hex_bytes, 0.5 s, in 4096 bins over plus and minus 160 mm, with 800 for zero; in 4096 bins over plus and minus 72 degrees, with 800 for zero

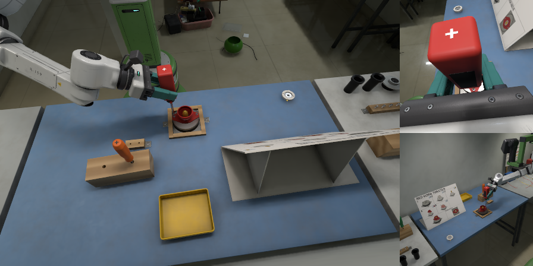R -93 452 435, 83 52 18, 21 0 -98, 46. Base. Camera 638, -1 85 52, 100 1 0

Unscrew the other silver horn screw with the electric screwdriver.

8008008008008008009C9800800800
